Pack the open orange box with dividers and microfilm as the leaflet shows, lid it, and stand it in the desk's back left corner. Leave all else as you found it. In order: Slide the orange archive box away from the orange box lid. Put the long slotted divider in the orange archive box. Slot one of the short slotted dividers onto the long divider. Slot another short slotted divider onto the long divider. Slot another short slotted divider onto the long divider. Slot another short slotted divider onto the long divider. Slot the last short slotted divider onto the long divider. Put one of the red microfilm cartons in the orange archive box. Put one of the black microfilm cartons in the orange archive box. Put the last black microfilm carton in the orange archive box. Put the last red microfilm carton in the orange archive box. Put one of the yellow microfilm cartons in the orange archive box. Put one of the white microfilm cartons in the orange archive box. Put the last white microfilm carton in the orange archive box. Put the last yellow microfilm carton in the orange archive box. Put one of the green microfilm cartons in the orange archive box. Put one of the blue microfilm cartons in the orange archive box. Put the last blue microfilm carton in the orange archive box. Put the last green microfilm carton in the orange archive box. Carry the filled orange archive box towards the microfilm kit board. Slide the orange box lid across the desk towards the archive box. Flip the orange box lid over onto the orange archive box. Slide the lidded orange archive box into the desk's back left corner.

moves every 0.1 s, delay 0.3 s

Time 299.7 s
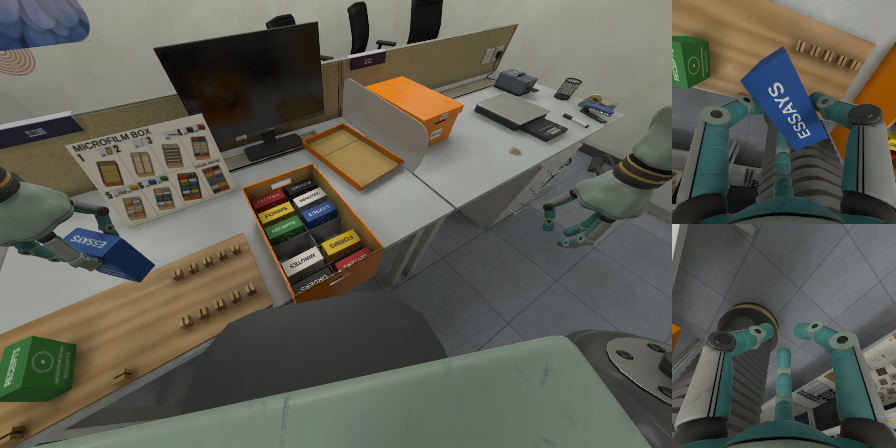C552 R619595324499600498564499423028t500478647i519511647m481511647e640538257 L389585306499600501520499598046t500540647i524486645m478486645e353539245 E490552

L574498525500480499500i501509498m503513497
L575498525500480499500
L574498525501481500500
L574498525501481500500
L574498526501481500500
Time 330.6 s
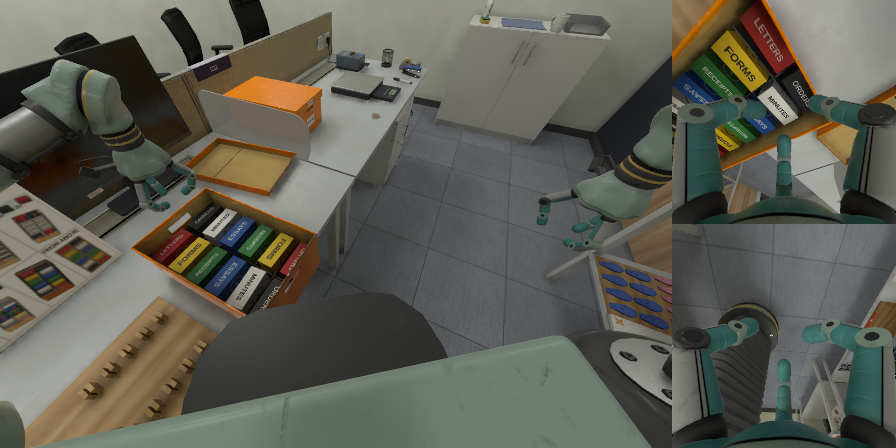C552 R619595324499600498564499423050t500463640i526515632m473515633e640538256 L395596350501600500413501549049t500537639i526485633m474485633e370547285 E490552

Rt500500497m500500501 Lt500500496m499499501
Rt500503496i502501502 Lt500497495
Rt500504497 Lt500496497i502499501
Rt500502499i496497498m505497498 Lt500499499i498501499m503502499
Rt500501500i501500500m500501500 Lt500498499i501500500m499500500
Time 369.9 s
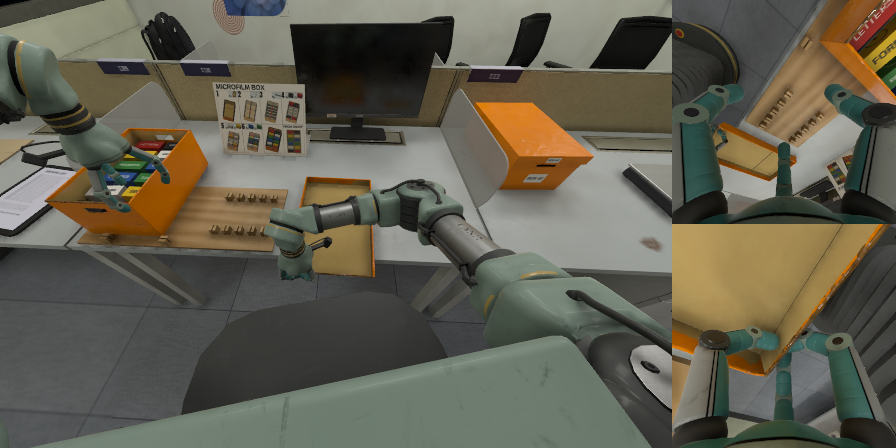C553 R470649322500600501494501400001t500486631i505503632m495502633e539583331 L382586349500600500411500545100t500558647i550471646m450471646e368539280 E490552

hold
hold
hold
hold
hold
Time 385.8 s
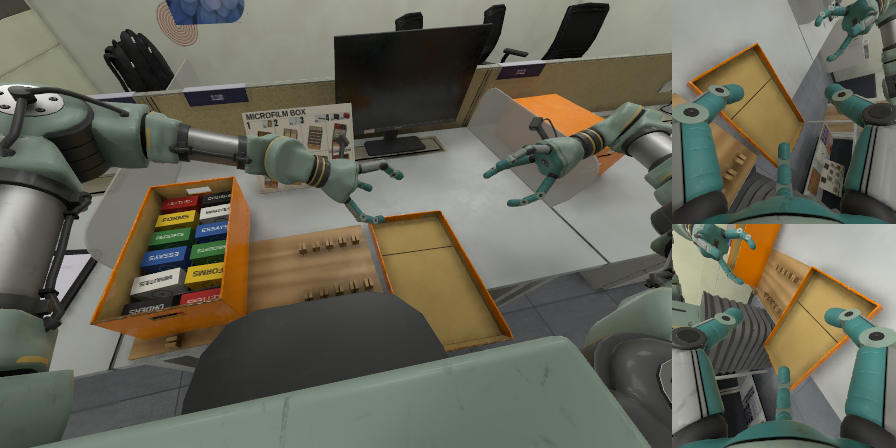C553 R598588357414550486549587507100t500442647i550529646m450529647e625553296 L523589346586550513549413508100t500558647i550471646m450471646e412533312 E490552

hold
hold
hold
hold
hold
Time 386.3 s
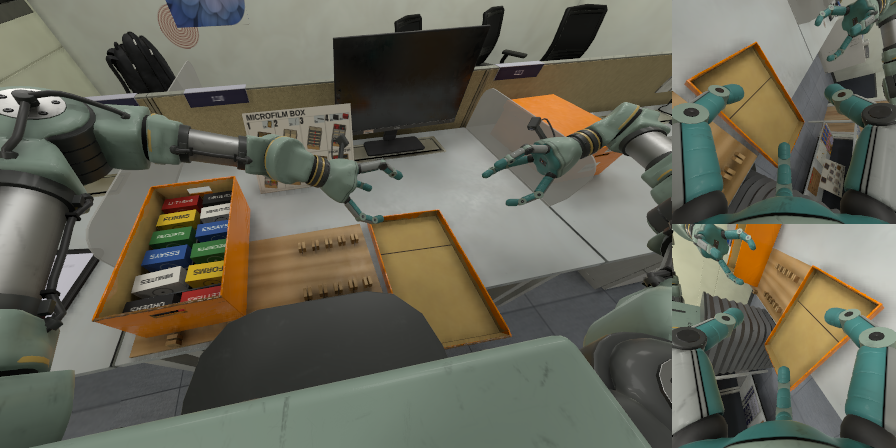C553 R597589358414550486549587508100t500442647i550529646m450529647e624553299 L522589347585550513550414508100t500558647i550471646m450471646e411534313 E490552

hold
hold
R498499498 L499500499
R499503498e497506504 L499503498e501508501
R499510497e497513504 L499510498e501515501
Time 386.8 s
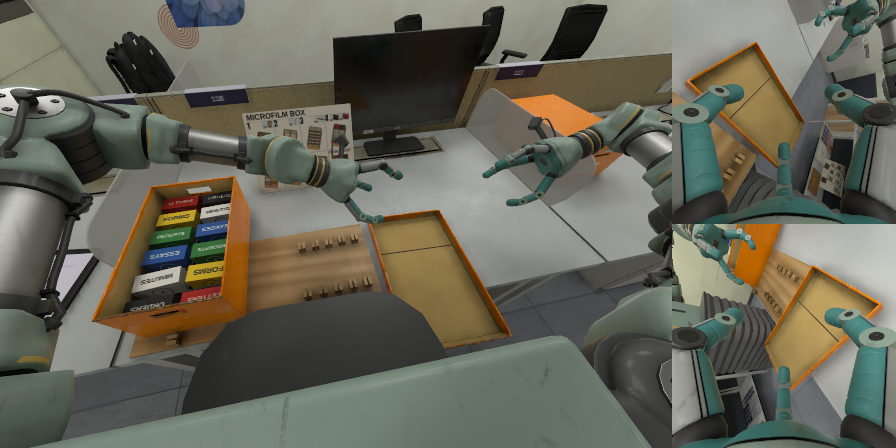C552 R597588358414550487549587508100t500442647i550529646m450529647e624553299 L523589347585550513550414508100t500558647i550471646m450471646e411534314 E490552

R499519498e497520504 L500519498e501524501
R498527498e497527504 L500528498e501532502
R498529498e497528504 L500529499e501533501
R498528498e497529503 L499528499e501532501
R498526498e498528503 L499526498e501531501
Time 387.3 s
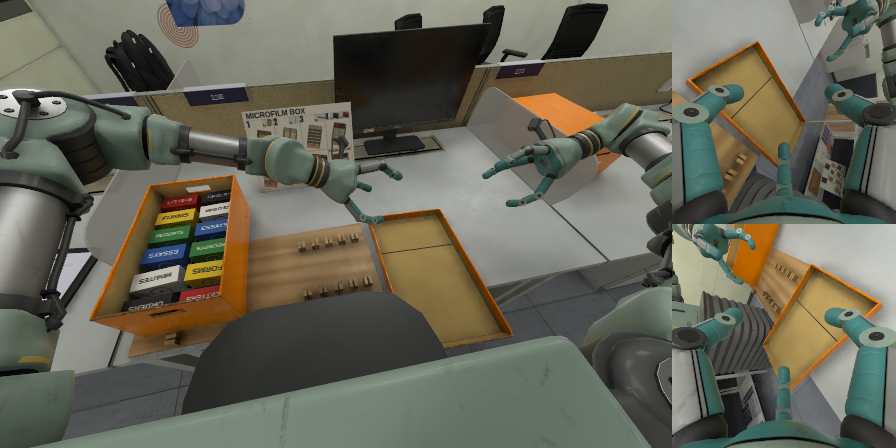C552 R597589358414550487549587508100t500442647i550529646m450529647e624554299 L522589347585550513550414508100t500558647i550471646m450471646e411534314 E490552

R498525498e498529503 L499526498e501531501
R498527498e497530504 L499528498e501533501
R499525498e497529504 L499526498e501531501
R499525498e497527504 L499525498e501530501
R499523498e498526503 L499523498e501529501
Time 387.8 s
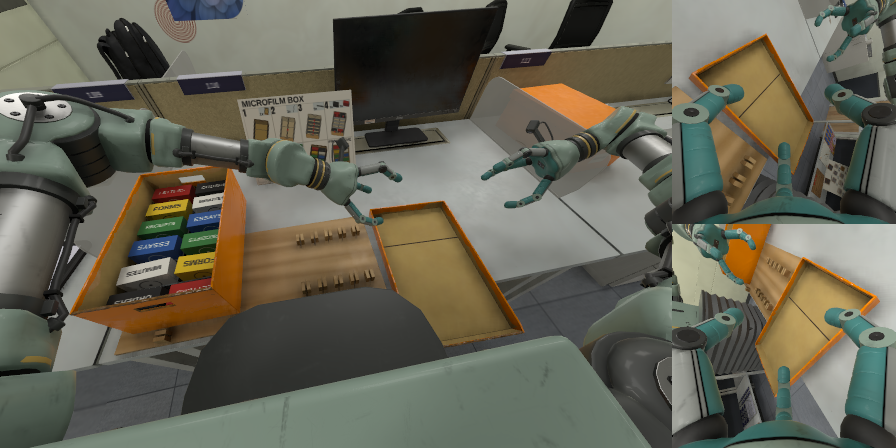C553 R597590358414550487549587508100t500442647i550529646m450529647e624554299 L523590346585550513550413508100t500558647i550471646m450471646e411535314 E490552

R498526498e498528503 L499526498e501532501
R498526498e498530503 L500526499e501532501
R498523498e498529503 L500523499e501530500
R498515498e498522503 L500516499e501523500
hold
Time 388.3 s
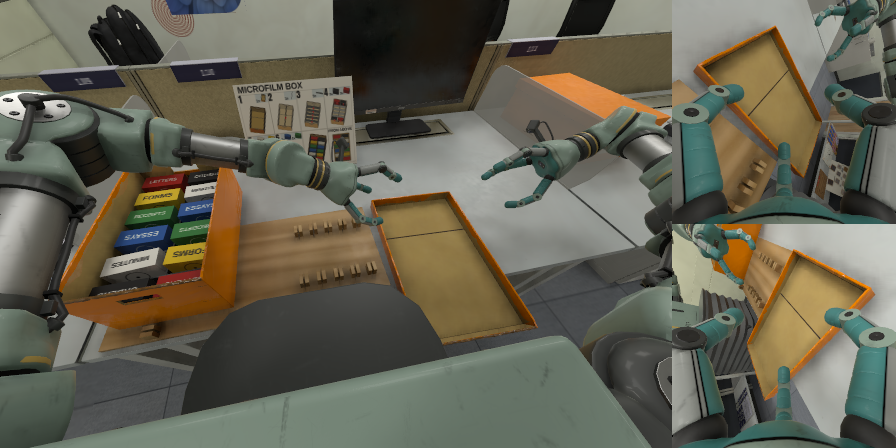C553 R597590358414550487549587508100t500442647i550529646m450529647e624554299 L522590346585550513550413508100t500558647i550471646m450471646e411535314 E490552

hold
L499499498
hold
hold
hold
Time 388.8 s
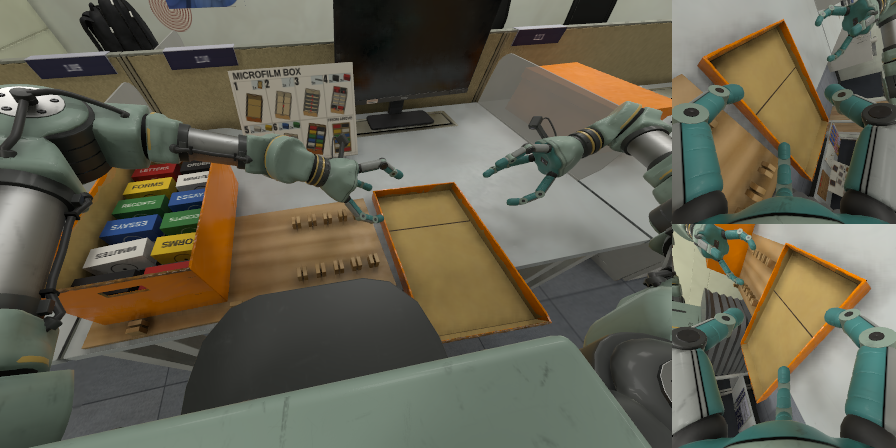C553 R597588358414550487549587508100t500442647i550529646m450529647e624553299 L523588347585550513550413508100t500558647i550471646m450471646e411533313 E490552

hold
Le503498501
hold
Le505495501
hold
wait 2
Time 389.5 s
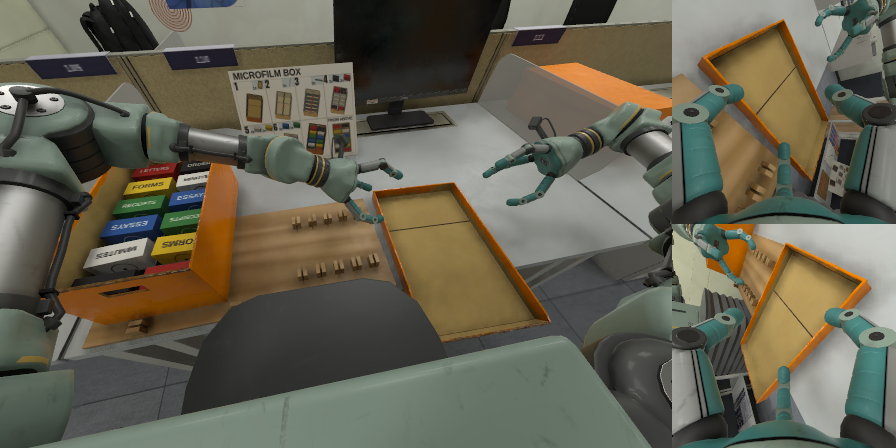C553 R597588358414550487549587508100t500442647i550529646m450529647e624553299 L523589347586550513549413508100t500558647i550471646m450471646e411533314 E490552

hold
hold
R496507498501500497500 L501507499500500498500
R493516497501500495500 L503516499501500495500
R489527497501500492500 L504527499501500493500
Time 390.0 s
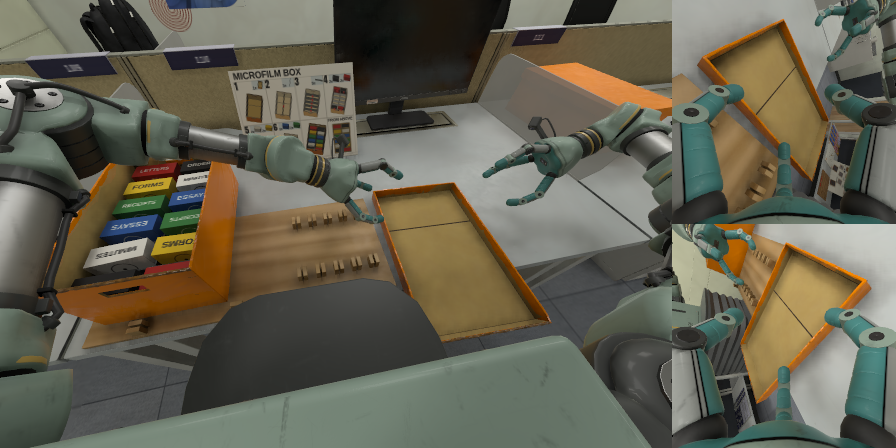C553 R597588358414550487549587508100t500442647i550529646m450529647e624553299 L523589347585550513550413508100t500558647i550471646m450471646e412531314 E490552

R487533497501500491500 L504533499502500492500
R489534497501500492500 L504534499501500494500
R492532497 L503532499
R495529497 L502529499
R496526498501500500500 L502525499
